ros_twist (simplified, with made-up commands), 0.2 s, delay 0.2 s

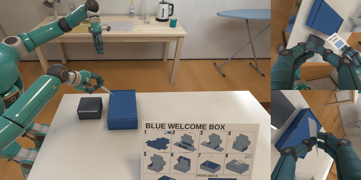R 599 -38 239, 43 59 -68, 44 52 73, 0, tips 0 -5 144, 12 7 146, -12 7 145. L 585 195 299, 15 -47 -87, 39 -78 49, 5, tips 0 12 145, 12 -10 146, -12 -11 146. Base. Camera 752 -668 734, 3 77 -64, 100 -3 1

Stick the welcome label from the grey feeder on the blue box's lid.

right_twist: {linear: {x: 0.131, y: 0.019, z: 0.017}, angular: {x: -0.05, y: 0.11, z: -1.11}}
right_gripper: {position: 0.000}
right_thumb: {thumb_x: 0.000, thumb_y: 0.000, thumb_z: 0.000}
right_index: {index_x: 0.000, index_y: 0.000, index_z: 0.000}
right_middle: {middle_x: 0.000, middle_y: 0.000, middle_z: 0.000}
left_twist: {linear: {x: 0.179, y: -0.121, z: -0.051}, angular: {x: -0.30, y: -0.25, z: 0.17}}
left_gripper: {position: 0.006}
left_thumb: {thumb_x: 0.000, thumb_y: 0.000, thumb_z: 0.000}
left_index: {index_x: 0.000, index_y: 0.000, index_z: 0.000}
left_middle: {middle_x: 0.000, middle_y: 0.000, middle_z: 0.000}
cmd_vel: {linear: {x: 0.000, y: 0.000}, angular: {z: 0.00}}
